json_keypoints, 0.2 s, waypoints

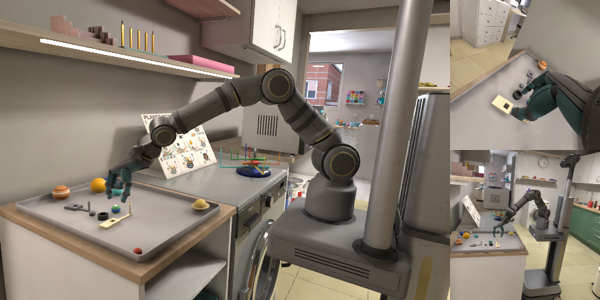R 552 326 78, -2 24 -97, 100 6 -1, 22, tips 13 15 104, 13 63 106, 6 36 62. Base. Camera -19 799 348, 46 -87 -18, -88 -48 5
{"arm": {"points": [555.1, 297.1, 194.6, 531.4, 324.5, 78.3, 573.5, 327.0, 77.9], "thumb": [12.6, 15.1, 104.2], "index": [12.6, 63.5, 105.5], "middle": [5.6, 36.3, 61.9]}, "base": [0.0, 0.0, 0.000]}

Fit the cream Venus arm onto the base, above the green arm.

{"arm": {"points": [555.5, 306.6, 175.9, 532.5, 333.8, 59.4, 574.6, 336.8, 59.4], "thumb": [12.5, 15.1, 104.2], "index": [12.1, 63.6, 105.5], "middle": [5.6, 37.1, 61.3]}, "base": [0.0, 0.2, 0.000]}
